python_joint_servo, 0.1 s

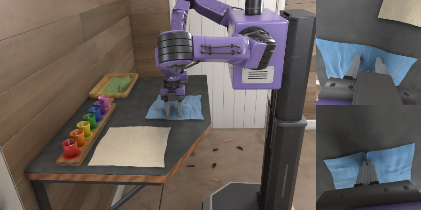R joints 122 19 46 123 -62 -57 12, 359 -66 13, 0 0 -100, -100 0 0, 2. L joints 107 39 58 128 66 77 -26, 359 111 13, 0 0 -100, 100 0 0, 40. Torso joints 750. Base. Camera 214 1135 540, 18 -89 -42, -98 -16 -8
right.servo_j([2.130, 0.332, 0.809, 2.151, -1.081, -0.995, 0.216])
right.gripper.move(0.002)
left.servo_j([1.873, 0.687, 1.009, 2.230, 1.153, 1.350, -0.461])
left.gripper.move(0.040)
torso.move(0.750)
base.move(0.000, 0.000, 0.000)

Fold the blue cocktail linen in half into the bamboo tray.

right.servo_j([2.123, 0.331, 0.805, 2.146, -1.083, -0.995, 0.212])
right.gripper.move(0.003)
left.servo_j([1.866, 0.683, 1.005, 2.223, 1.149, 1.344, -0.461])
